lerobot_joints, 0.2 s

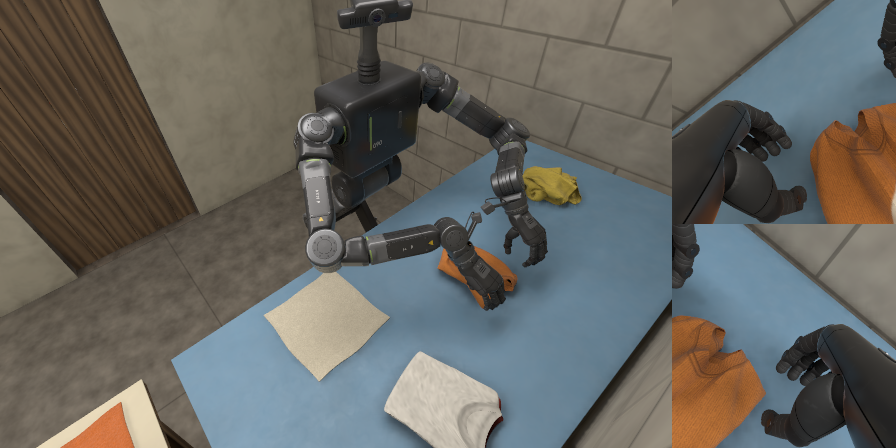R joints 58 32 -71 98 37 -66 58, 523 -70 867, -4 13 -99, 99 16 -1, 41, tips 15 19 124, 21 75 126, 4 75 125, -13 76 122, -28 78 110. L joints 55 31 -66 102 30 -78 63, 516 93 880, -1 -6 -100, -100 2 1, 42, tips 15 -18 124, 21 -75 126, 4 -76 125, -12 -76 121, -27 -78 109. Torso joints 322. Base. Camera 790 -679 1712, -61 39 -69, 61 79 -9
{"right_j1.pos": 57.9, "right_j2.pos": 31.8, "right_j3.pos": -70.6, "right_j4.pos": 97.6, "right_j5.pos": 37.1, "right_j6.pos": -66.3, "right_j7.pos": 57.8, "right_grip.pos": 43, "right_thumb_x.pos": 15.1, "right_thumb_y.pos": 18.5, "right_thumb_z.pos": 124.1, "right_index_x.pos": 20.8, "right_index_y.pos": 74.7, "right_index_z.pos": 125.6, "right_middle_x.pos": 3.9, "right_middle_y.pos": 74.8, "right_middle_z.pos": 124.9, "right_ring_x.pos": -12.7, "right_ring_y.pos": 76.0, "right_ring_z.pos": 121.7, "right_little_x.pos": -27.8, "right_little_y.pos": 77.5, "right_little_z.pos": 109.5, "left_j1.pos": 55.1, "left_j2.pos": 31.4, "left_j3.pos": -65.9, "left_j4.pos": 102.0, "left_j5.pos": 30.3, "left_j6.pos": -78.2, "left_j7.pos": 63.0, "left_grip.pos": 44, "left_thumb_x.pos": 15.1, "left_thumb_y.pos": -18.3, "left_thumb_z.pos": 124.2, "left_index_x.pos": 20.8, "left_index_y.pos": -75.4, "left_index_z.pos": 125.6, "left_middle_x.pos": 3.8, "left_middle_y.pos": -75.6, "left_middle_z.pos": 125.0, "left_ring_x.pos": -12.4, "left_ring_y.pos": -76.2, "left_ring_z.pos": 121.4, "left_little_x.pos": -27.4, "left_little_y.pos": -78.3, "left_little_z.pos": 108.8, "t1.pos": 322.5, "forward.pos": 0.0, "left.pos": 0.0, "turn_left.pos": 0.0}

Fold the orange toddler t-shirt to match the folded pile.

{"right_j1.pos": 57.3, "right_j2.pos": 29.6, "right_j3.pos": -71.5, "right_j4.pos": 95.6, "right_j5.pos": 35.5, "right_j6.pos": -66.8, "right_j7.pos": 58.5, "right_grip.pos": 43, "right_thumb_x.pos": 15.3, "right_thumb_y.pos": 18.4, "right_thumb_z.pos": 124.1, "right_index_x.pos": 20.9, "right_index_y.pos": 74.6, "right_index_z.pos": 125.6, "right_middle_x.pos": 3.8, "right_middle_y.pos": 74.8, "right_middle_z.pos": 124.9, "right_ring_x.pos": -12.7, "right_ring_y.pos": 76.2, "right_ring_z.pos": 121.6, "right_little_x.pos": -27.7, "right_little_y.pos": 77.8, "right_little_z.pos": 109.5, "left_j1.pos": 53.4, "left_j2.pos": 30.4, "left_j3.pos": -65.1, "left_j4.pos": 98.6, "left_j5.pos": 30.5, "left_j6.pos": -72.1, "left_j7.pos": 62.9, "left_grip.pos": 43, "left_thumb_x.pos": 15.2, "left_thumb_y.pos": -18.2, "left_thumb_z.pos": 124.2, "left_index_x.pos": 20.8, "left_index_y.pos": -75.1, "left_index_z.pos": 126.1, "left_middle_x.pos": 3.8, "left_middle_y.pos": -75.5, "left_middle_z.pos": 125.0, "left_ring_x.pos": -12.4, "left_ring_y.pos": -76.0, "left_ring_z.pos": 121.3, "left_little_x.pos": -27.4, "left_little_y.pos": -78.2, "left_little_z.pos": 108.9, "t1.pos": 322.6, "forward.pos": 0.0, "left.pos": 0.0, "turn_left.pos": 0.0}
